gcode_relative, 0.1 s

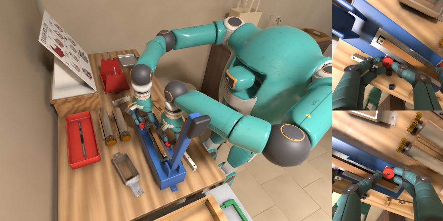R 538 -67 103, 0 0 -100, 50 -87 0, 26, tips 0 -22 145, 12 21 146, -12 21 147. L 474 61 103, 0 1 -100, 49 -87 0, 17, tips 0 17 144, 12 -22 147, -12 -11 144. Base. Camera 696 432 654, -34 -66 -67, -91 41 7

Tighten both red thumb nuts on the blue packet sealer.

T1 G91 G1 X0.4 Y0.2 Z-3.1 A0.0 B0.0 C0.0 S17.5
T1 M100 (middle) 0.0 -1.8 0.0
T2 G91 G1 X0.1 Y-0.2 Z-2.9 A0.0 B0.0 C0.0 S18.6
T2 M100 (thumb) 0.0 5.0 0.4
